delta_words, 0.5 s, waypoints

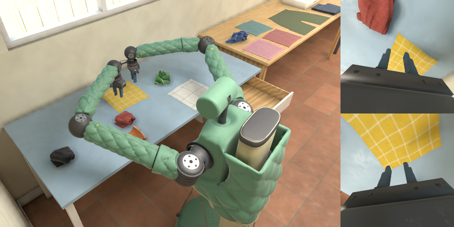R -267 1100 1627, 0 100 0, -44 1 90, 34. L -348 1091 1438, 1 100 0, -88 1 47, 36. Base. Camera 2031, -1 66 75, 100 1 0

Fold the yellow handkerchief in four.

R left 10 down 41 away 51 ccw 17 L left 77 down 53 away 102 cw 19 B500500500
